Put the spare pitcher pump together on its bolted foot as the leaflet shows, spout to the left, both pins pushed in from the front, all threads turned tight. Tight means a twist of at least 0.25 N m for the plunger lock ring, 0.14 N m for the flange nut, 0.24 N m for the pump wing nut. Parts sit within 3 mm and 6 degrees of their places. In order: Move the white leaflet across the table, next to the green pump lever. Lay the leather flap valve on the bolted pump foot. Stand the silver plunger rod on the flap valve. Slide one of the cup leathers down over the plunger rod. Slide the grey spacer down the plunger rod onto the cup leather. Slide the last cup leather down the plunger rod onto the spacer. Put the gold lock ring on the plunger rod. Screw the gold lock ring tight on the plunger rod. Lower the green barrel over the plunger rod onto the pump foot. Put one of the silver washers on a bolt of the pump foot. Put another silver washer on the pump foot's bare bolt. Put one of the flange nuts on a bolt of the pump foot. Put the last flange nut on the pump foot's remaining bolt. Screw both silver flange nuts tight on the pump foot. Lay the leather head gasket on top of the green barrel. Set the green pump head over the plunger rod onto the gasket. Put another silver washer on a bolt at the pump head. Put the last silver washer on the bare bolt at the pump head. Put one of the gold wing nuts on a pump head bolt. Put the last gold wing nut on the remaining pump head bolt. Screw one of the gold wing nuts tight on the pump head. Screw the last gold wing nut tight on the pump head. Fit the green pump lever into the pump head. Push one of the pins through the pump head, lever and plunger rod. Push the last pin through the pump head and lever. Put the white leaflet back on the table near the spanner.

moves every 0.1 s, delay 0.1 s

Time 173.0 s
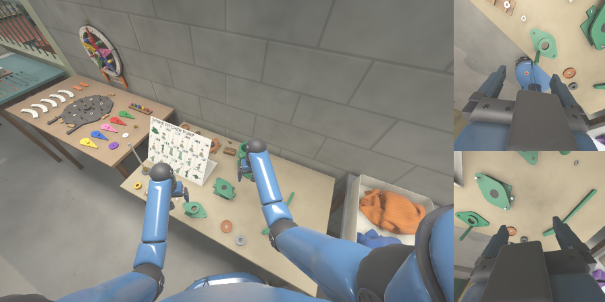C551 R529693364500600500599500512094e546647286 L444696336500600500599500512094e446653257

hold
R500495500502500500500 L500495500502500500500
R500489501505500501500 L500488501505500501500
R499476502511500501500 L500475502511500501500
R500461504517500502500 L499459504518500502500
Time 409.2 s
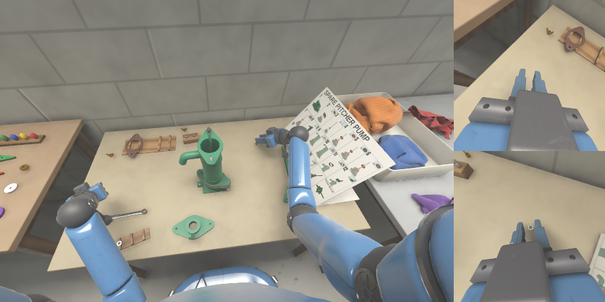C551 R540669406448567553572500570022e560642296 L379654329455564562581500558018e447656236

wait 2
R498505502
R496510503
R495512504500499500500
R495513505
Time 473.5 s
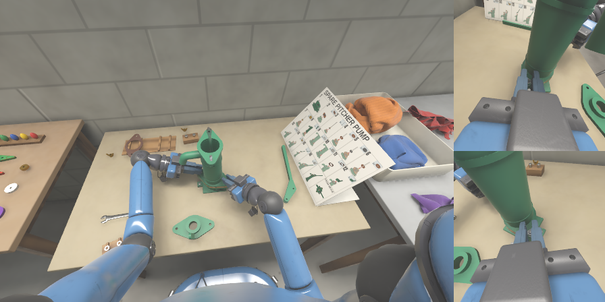C551 R500662345443547567576500565012e559654233 L475662355594534500500500400014e438646276

R500500500500501500500 L500499501501502500500
R500500499500492501500 L500500501501492500500
R499500499500484500500 L500500501500483501500
R498500499500474500500 L500500501499474501500
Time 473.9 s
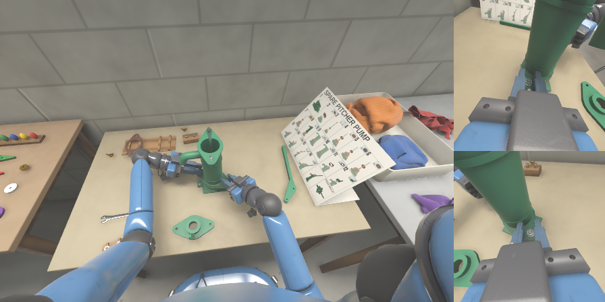C551 R500662345438547563572500570022e558654234 L475662355594534507507500400019e438647274

R497500497499467500500 L500500502500467500500
R498499497500464500500 L500500503500463499500
R499499497500462500500 L499500503500463499500
R500499497500462500500 L498500502500463500500
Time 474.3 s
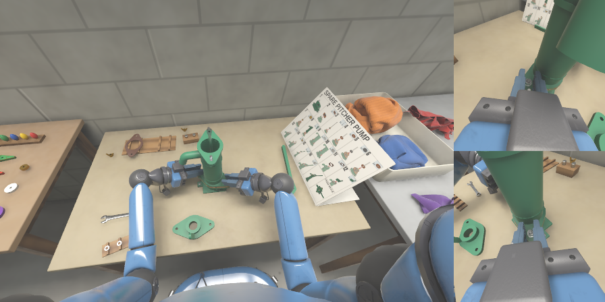C551 R499662344415547523526500597019e553655253 L475662357577534553557499418019e444655248

R500500497499464500495 L498500502500464500495
R500500498499471500500 L498499501501471500500
R500500499500479499496 L498499500501479500500
R500500500500489499500 L499500500501489500500
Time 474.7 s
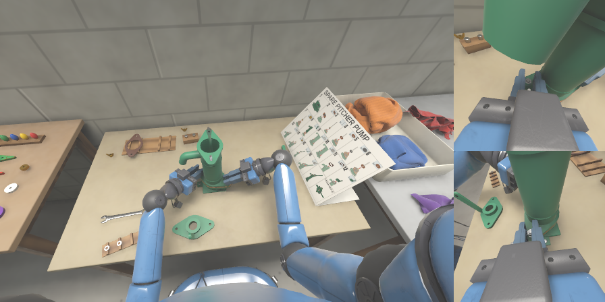C551 R499662343412546486484500599013e553653271 L474662357549534580585500448019e447655233

R500500501500499499496 L500500500500498500495
R500500502500508499500 L501501500500507500500
R500500502500517500500 L501501500500516500500
R500500503500527500500 L502501500499526500500
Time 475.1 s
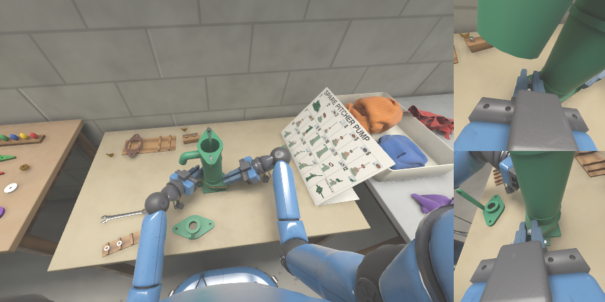C551 R499662343412547492491500600012e553653270 L474662357554534577582500443012e447656233

R500501504500534499500 L502501499500533500497
R500501504500536499500 L502501499501536500505
R501501504499536500500 L502501499501537500500
R501502504499537500500 L502501499500537500500
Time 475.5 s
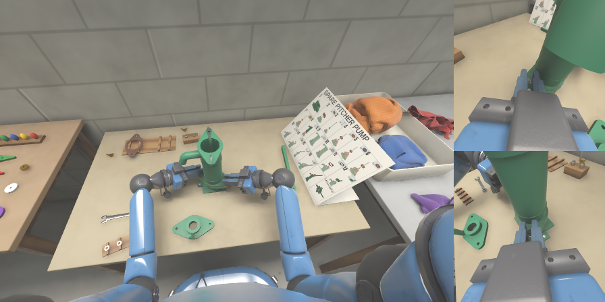C551 R499662345421548538544500590012e554656246 L474662356586533538541500409012e442653257

R502502503500535500510 L501501498500535501510
R502501502500528501507 L501500499500529500507
R501501501500520501500 L500500499500521500500
R500500500500510500500 L500500500501510500500
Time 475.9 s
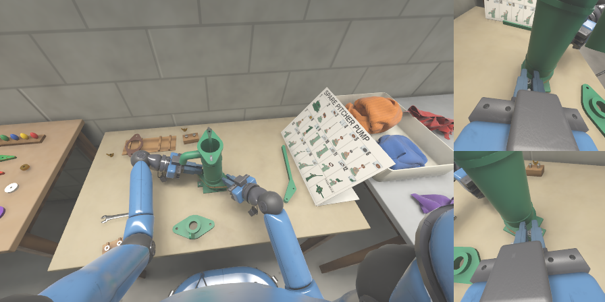C551 R500662345445547569578500562019e560654232 L475662355594533497497499400022e437644279

hold
hold
L500499499
R500500500
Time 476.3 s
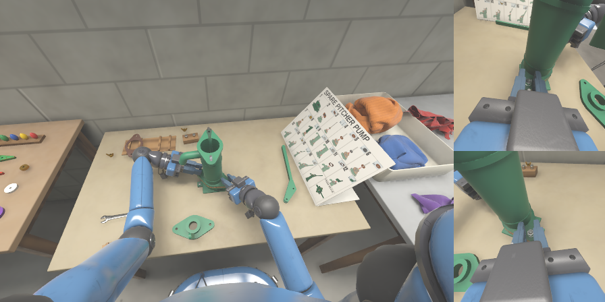C551 R500662345447547570580500561019e561654232 L475662355594533496495500400019e437644280

hold
hold
R500500500
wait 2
R500500500500492500500 L500500500500493500500
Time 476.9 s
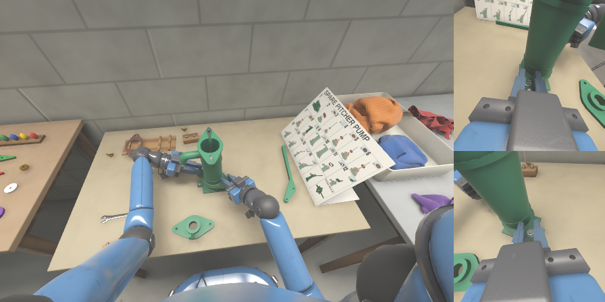C551 R500662345447547570579500561019e561654232 L475662355594533496495500400019e437644280

R499501499500483500500 L500500501500483500500
R498500498499475500500 L500500502500474500500
R498500497499467500500 L500500502499467500500
R498499498500463500500 L500500502499464500500
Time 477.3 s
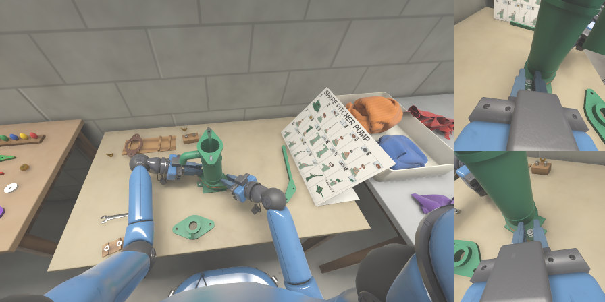C551 R499663345428548551558500582019e555655241 L475662356591534524525500403019e441652261

R499499498500463501500 L499500503500463500500
R500499497500463500500 L499500503500463500500
R500499497500464500495 L498500502500464500495
R500500497499470500500 L498500500501471500500
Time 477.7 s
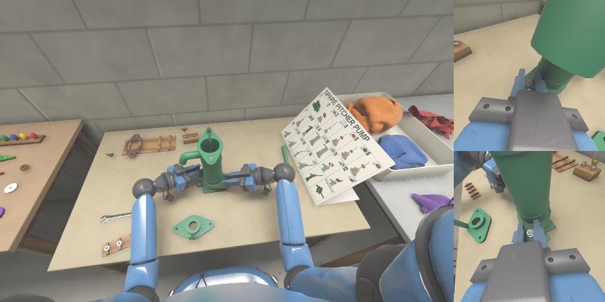C551 R499662343412547505505499600019e553654266 L474662357564535568573499432019e447656236

R500500498499479499500 L498499500501479500500
R500500499500489499500 L499499501501489500500
R500500500500498500495 L500500500501498500495
R500500501500508500500 L501501500500507500500
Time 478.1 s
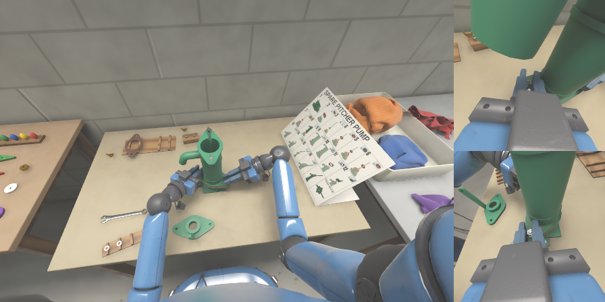C551 R499662343414547481479500598014e553652276 L474662357544534583588500453014e447655229

R499500502500517499500 L501502499499516500500
R499500503500526499500 L502502499499526500500
R500501504500533500497 L502502499500534500497
R500501504500537500497 L502502498500537500497
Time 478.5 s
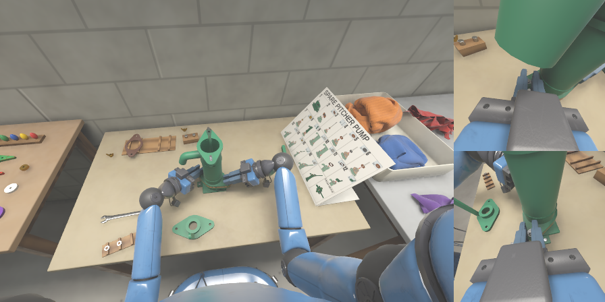C551 R499662343412547508509500600012e553655258 L474662357567534566570499429012e445655243

R500501504500537500497 L502502498500537500497
R501501504500537500505 L502502498500537501497
R501501503499535500510 L501502498500535501507
R501501502500528500507 L500501498500528500500
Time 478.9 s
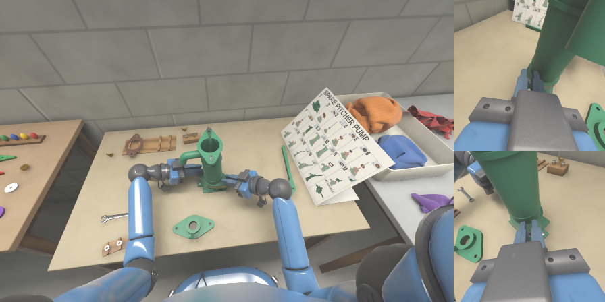C551 R499662345431548555562500578012e557655236 L475662356592534519520500402012e438649271

R501500501500519501500 L500501499500520500500
R500500501500510501500 L500500500500510500500
R499500500500501500500 L500499500501502501500
R499500499500492500500 L500499500501492501500
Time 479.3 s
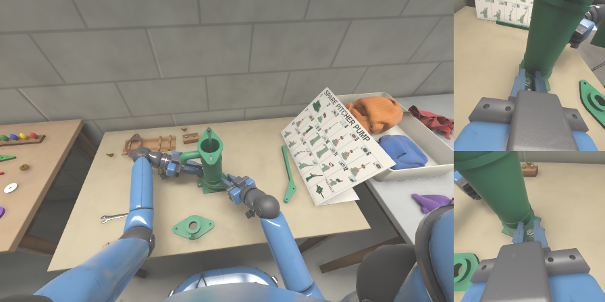C551 R500662345447547570580500560019e561654232 L475662355594533495495500400019e437644279

R499500498500484500500 L500499501500483500500
R498500498499474500500 L500500502500474500500
R498500498499466500500 L500501503500467500500
R498499498500463500500 L499500503500464500500
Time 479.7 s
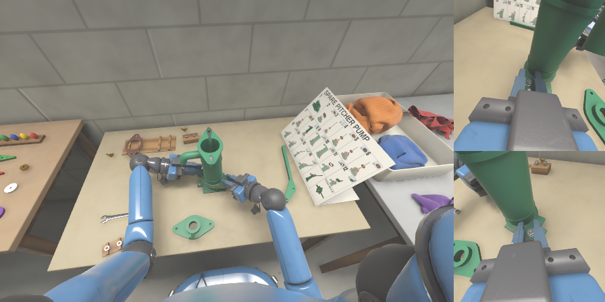C551 R499663345432548555563500577019e557655237 L475662356592534518519500402019e439650268

R499499497500463500500 L499500502500463500500
R500499497500463500500 L499500502500463499500
R500499497500464500495 L498500502500464499495
R500500498499471500500 L498499501500471500500
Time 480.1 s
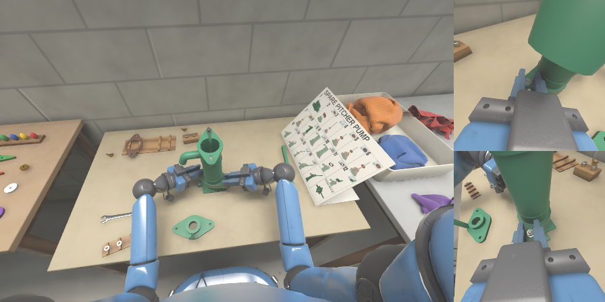C551 R499662344412547505505499600019e553654266 L474662357564535568573499432019e447656236

R500500499499479500500 L498499500501479500500
R500500499500488500500 L499499500501489500495
R500500500500498499496 L500500500500498500500
R500500501500508499500 L500500500500508500500
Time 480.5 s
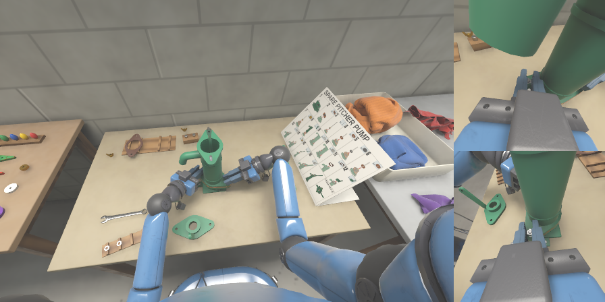C551 R499662342414546480478500598013e553652276 L474662357544534583588500453013e447655229

R499500502500517500496 L501500500500516500500
R499500503500527500500 L502501499500525500497
R500501504500534499500 L502501499500533500497
R500501504500537499500 L502501499500537500497
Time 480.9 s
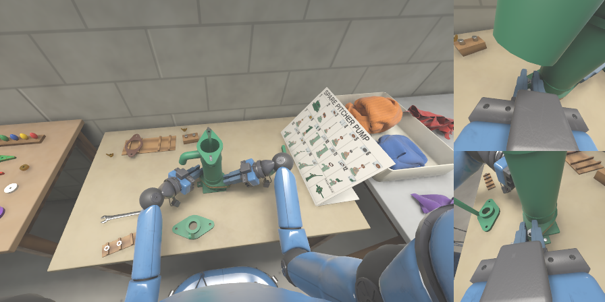C551 R499662343412547508509500600012e553655258 L474662357567534566570500429012e445655243

R500501504500537500500 L502501498500537500497
R501501504500536500500 L502501498500537500497
R501501503500535500510 L501500498500535500507
R501501502500528500507 L500500498500528500500
